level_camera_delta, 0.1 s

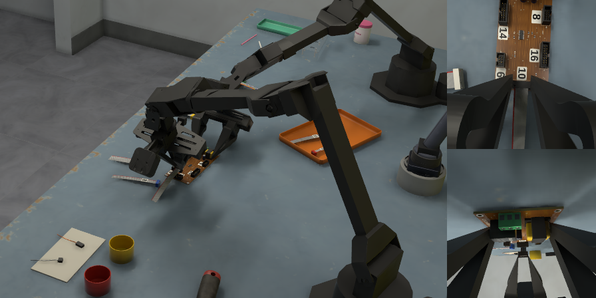R 23 839 1331, -35 65 -68, 88 -1 -47, 46. L -32 818 1231, 19 92 35, 88 0 -48, 16. Camera 857, 4 53 85, 100 -8 0

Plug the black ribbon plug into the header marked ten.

R500500500500500500490 L500506499499500500490
